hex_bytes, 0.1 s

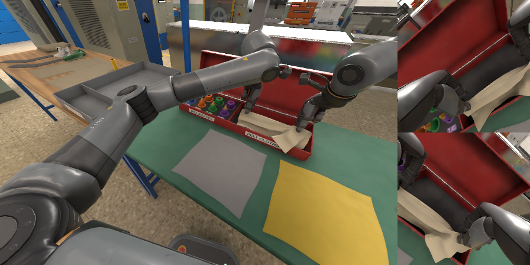R 351 314 336, -13 97 -21, 51 25 82, 0, tips 17 36 124, 24 51 125, 6 50 125, -14 43 57. L 197 314 436, -13 96 -23, -50 -26 -83, 0, tips 17 -36 124, 24 -52 125, 6 -51 126, -14 -43 56. Base. Head 14 46. Camera 417, 0 72 70, 100 0 0

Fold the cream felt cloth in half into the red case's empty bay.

7F783D82682C7F3806FFF8008008008008008008008008008008008007FF7C18337BB7F7802FFF800800800800800800800800800800800800800800800800800
